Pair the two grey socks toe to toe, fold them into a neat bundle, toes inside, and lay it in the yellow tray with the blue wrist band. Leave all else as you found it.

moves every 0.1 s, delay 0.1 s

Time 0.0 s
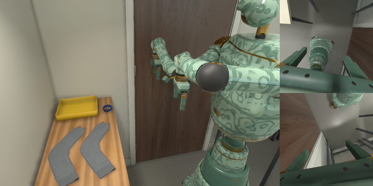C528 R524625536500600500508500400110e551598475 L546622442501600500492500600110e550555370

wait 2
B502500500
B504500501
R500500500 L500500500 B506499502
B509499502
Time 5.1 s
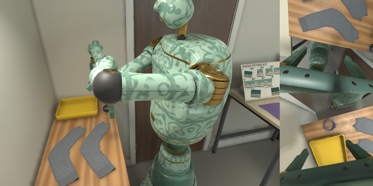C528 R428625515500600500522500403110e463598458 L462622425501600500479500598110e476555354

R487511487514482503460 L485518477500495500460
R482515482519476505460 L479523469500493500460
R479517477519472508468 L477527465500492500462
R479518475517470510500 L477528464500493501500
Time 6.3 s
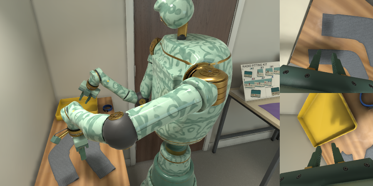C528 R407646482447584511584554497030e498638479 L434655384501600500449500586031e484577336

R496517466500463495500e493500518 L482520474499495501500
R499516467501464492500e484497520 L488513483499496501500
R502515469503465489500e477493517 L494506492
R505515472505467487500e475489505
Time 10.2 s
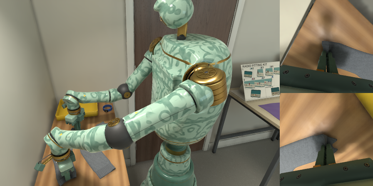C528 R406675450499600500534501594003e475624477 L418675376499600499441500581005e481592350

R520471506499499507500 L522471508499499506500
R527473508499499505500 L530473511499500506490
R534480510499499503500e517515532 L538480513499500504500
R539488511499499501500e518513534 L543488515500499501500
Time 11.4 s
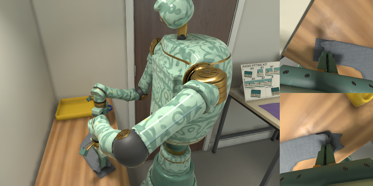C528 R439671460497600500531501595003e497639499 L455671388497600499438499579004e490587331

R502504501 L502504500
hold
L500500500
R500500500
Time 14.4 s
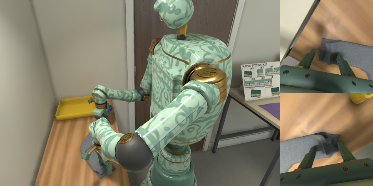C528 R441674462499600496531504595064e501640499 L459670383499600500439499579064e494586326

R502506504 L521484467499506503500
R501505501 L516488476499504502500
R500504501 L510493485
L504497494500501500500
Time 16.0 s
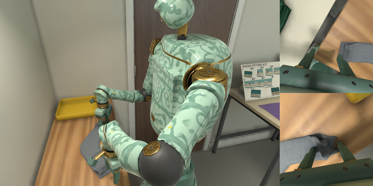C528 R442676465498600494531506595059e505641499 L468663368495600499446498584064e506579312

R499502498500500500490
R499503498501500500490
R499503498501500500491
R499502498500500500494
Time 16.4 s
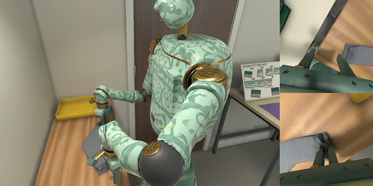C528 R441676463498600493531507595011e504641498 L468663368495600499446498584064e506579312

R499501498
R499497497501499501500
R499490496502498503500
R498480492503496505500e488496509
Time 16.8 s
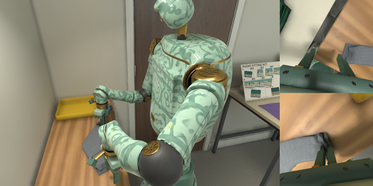C528 R441675462498600493530507595007e504641497 L468663369495600499446498584064e506579312

R497472486504495506500e480493510
R495469476505494506500e471489502
R493470467506494506500e464486493
R493477459506494504500e462483482
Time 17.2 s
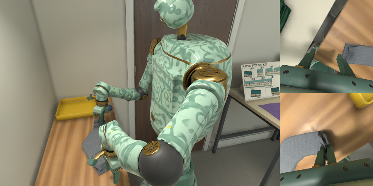C528 R439665456490599499523504597007e496638500 L468663369495600499446498584064e506579312

R493485453507494502500
R493496451508494499500
R494506453509494496500
R495515458509494494500
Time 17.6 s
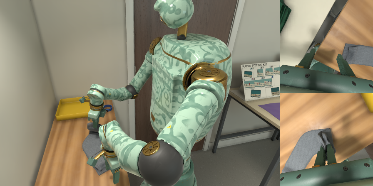C528 R436659437486599509515493599007e481631488 L468663369495600499446498584064e506579312

R497522466508494493500
R499525477507494492500
R501524486506495493500
R502519493504496495500
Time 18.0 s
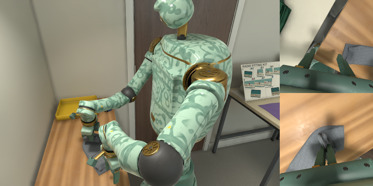C528 R434667423495598521505479598006e480625468 L468663368495600499446498584064e506579312

R502513497502497497500
R501507499501499498500
hold
hold
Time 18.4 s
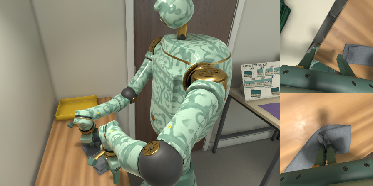C528 R434673421500597526500474597006e481622462 L468663369495600499446498584064e506579312

hold
hold
hold
R500500500500500500531
hold
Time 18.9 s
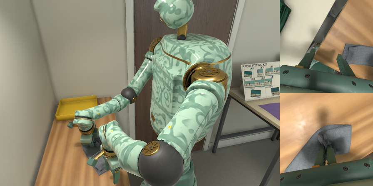C528 R434673421500597526500474597009e481622462 L468663368495600499446498584064e506579312

R501499500
hold
R501497500
R500492498
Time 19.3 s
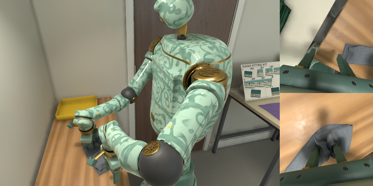C528 R434673421500597526500474597037e481622462 L468663368495600499446498584064e506579312

R499483499
R499473502
R496472512499500501500e479495524
R493479527499501502500
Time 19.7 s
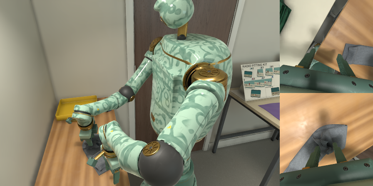C528 R434664421500597526500474597037e478621464 L468663368495600499446498584064e506579312

R491488540499502502500 L499501503
R489493547498502502500 L496502507
R489496550498502502500 L492505514501499499500
R488497551498502503500 L487508521502498499500
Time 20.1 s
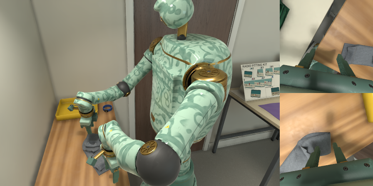C528 R430660438496597523503477597037e471622481 L467664370495600499446498584064e505579313

R487497552498502503500 L484511527503498500500
R488497551498502503500 L483512529503498500500
R489496551499502503500 L483512528503497500500
R488496551499502503500 L484512527
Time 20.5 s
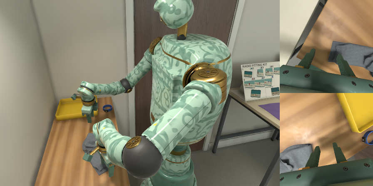C528 R425658459492598519507481598037e474625499 L460668382496600503443495582064e497583321

R488496550499502503500e512502531 L488513521502498501500
R488497548499502503500e512502528 L493515512
R490497541499502503500e511502522 L497514505
R493498529499501502500 L500511501
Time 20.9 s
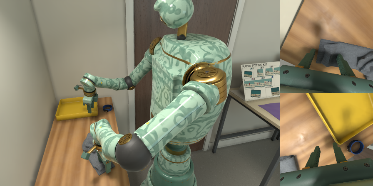C528 R420657480488598517511484598037e479626512 L456675389496600505441493580064e492589329

R496498517 L500506500
R499499507500500501500
hold
hold
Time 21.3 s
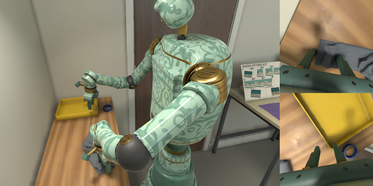C528 R419656486487598516511485598037e482627516 L456676390496600505441494580064e492590330

hold
hold
L500503500501500500460
L499502501501500500460
L497502504501500501460
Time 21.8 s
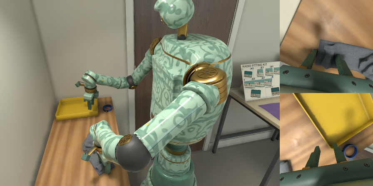C528 R419656486487598516511485598037e482627516 L456676390497600505441494580038e492590330

L498502502500500501475
L499502501
L499502501
L498502502
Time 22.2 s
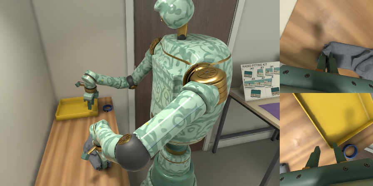C528 R419656486487598516511485598037e482627516 L455676391496600506441493580006e491590331

L498501503
L499497502499501500500
L499491502498502501500
L497481505496504503500
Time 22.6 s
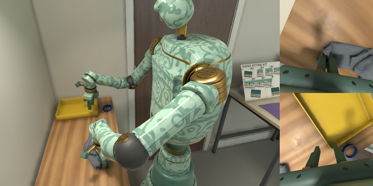C528 R418657486487598516511485598037e482627516 L454675392495600505442493581006e490590332

L494473510494505504500
L491469516493506504500
L487469522493506504500
L484472529492506502500
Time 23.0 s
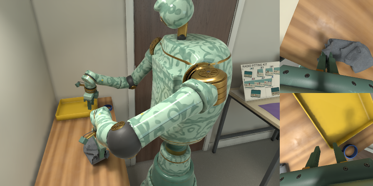C528 R418656486487598516511485598037e482627516 L451664397490599497448497586006e486584335

L481477535492507501500
L479484540492507499500
L479492542493507498500
L480502541494507496500
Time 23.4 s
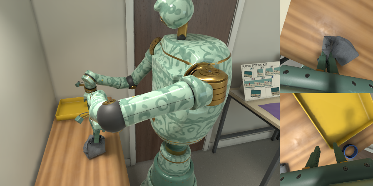C528 R418656486487598516511485598037e482627516 L443656412489599487457507590006e477578353

L482511538494507493500
L485519532494507492500
L488523526495507492500
L493524516496506492500
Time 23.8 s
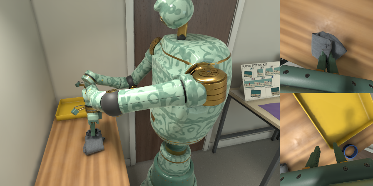C528 R418657486487598516511485598037e482627516 L436661427498598479468519593006e474582378

L497522509497505494500
L499517504498504496500
L500511501499502497500
L500506499
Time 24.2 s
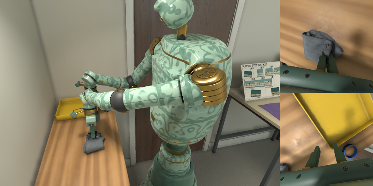C528 R418656486487598516511485598037e482627516 L434669432506597475476525594006e479590396

hold
hold
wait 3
L501500499
hold
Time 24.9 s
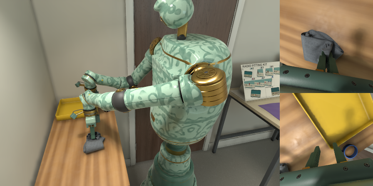C528 R418657486487598516511485598037e482627516 L434670431506597475476526594006e480591398

hold
hold
R500499500500500500534 L501500500500501500532
hold
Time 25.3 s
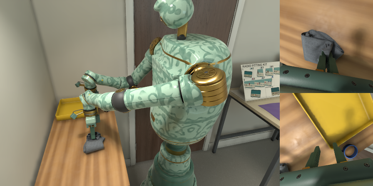C528 R418657486487598516511485598040e482627516 L435670431506597475476526594006e480591397

hold
hold
L500496501
L500490502
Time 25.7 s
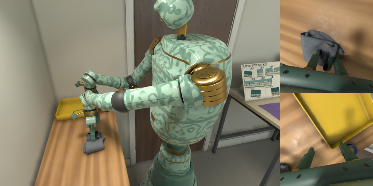C528 R418656486487598516511485598071e482627516 L435670431506597475477526594038e480592397

L501482501500499500500
L502473497
R502500495500499500500 L507473488502498500500
R503500488500497499500 L515481474504496501500
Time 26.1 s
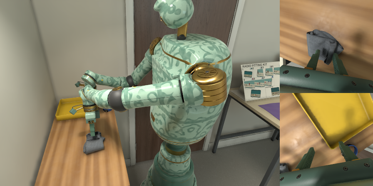C528 R418656486487598516511485598071e482627516 L435662431506597475476525594038e477588393

R506500475500493498500 L521491462505495502500
R509500462499489497500 L524496455505494502500
R511500453499487496500 L526498453505494502500
R512501450499486496500 L526499453505494502500
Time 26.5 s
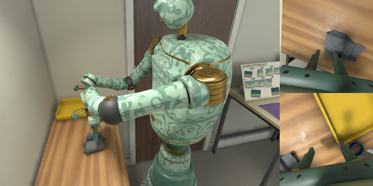C528 R421657474488598514499486599071e479627512 L443658415503598482468518593038e474582367

R511501449499485496500 L526499453505494502500
R512501449499485496500 L525499453505494502500
R512501449499485496500 L525499453505494502500
R512500450499486496500 L525499453505494502500
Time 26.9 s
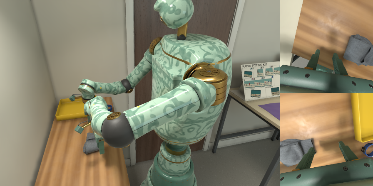C528 R426658452492599511477487596071e475626500 L453657395500600490460509591038e482580340

R513501450499487496500e495494466 L525499454505494503500
R515505452500489497500 L525499455504494503500
R517509454500493498500 L521499462503495502500
R519512456499497499500 L515499472502496501500
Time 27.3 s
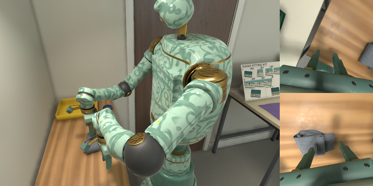C528 R431659431495599510459489591071e473624485 L463656375496600497452501587038e498579319

R517512464499499500500 L509500484502498501500
R512510475 L504500493
R507506486
R503502494
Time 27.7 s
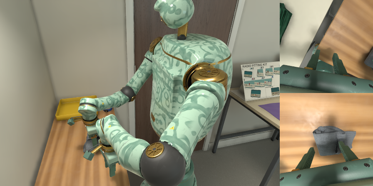C528 R437664417496599510457489590071e479625471 L466656369495600500450498586038e507579312

hold
hold
R500504501
R500510501500501500500
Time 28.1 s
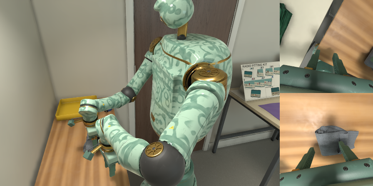C528 R437664416496599510458489590071e480625470 L466656369495600499449498586038e507579312

R500517501500502500500
R499520500500502500500
R500520500
R500517500
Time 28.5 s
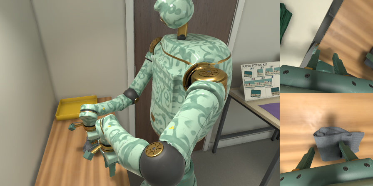C528 R437672417496599510460489591071e483627468 L466656369495600499449498586038e507579312

R500512501
R500508501
hold
R500506501499501500500
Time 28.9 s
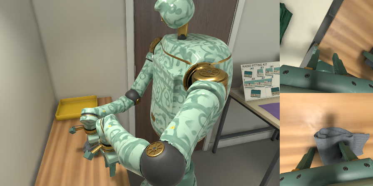C528 R437675416495599511460488591072e486627466 L466656369495600499449498586038e507579312

hold
hold
R500504502499499499460
R500503503498499498460
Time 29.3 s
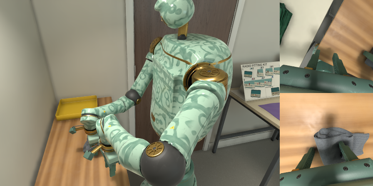C528 R437675416495599511461488591072e486628466 L466656369495600499449498586038e507579312

R500503503498500498460
R501504502498500498490
R501505501499500499490
R501505502499500499490
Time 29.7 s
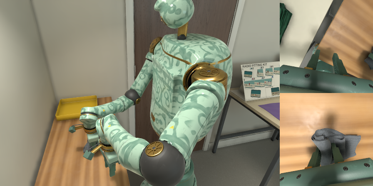C528 R436674417495599510460489591023e485628467 L466656369495600499449498586038e507579312

R501505503499500499490
R500504503499500499490e499502505
R500500503499500499491
R499494505500500499491
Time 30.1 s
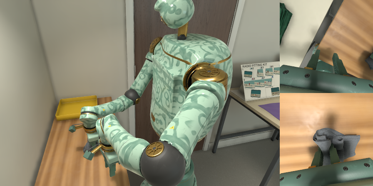C528 R436674418495599510460489591015e485628467 L466656369495600499449498586038e507579312

R497483510500500500493
R494470515500500500493
R491464522501501501493
R489464529502503502500
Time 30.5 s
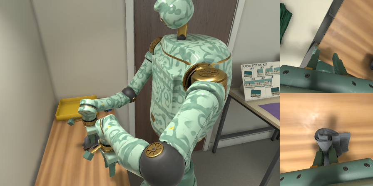C528 R434665422495599510460489591012e480627473 L466656369495600499449498586038e507579312

R486470539505505503500
R483475547507506505500
R482479551508507505500
R482482552508507505500
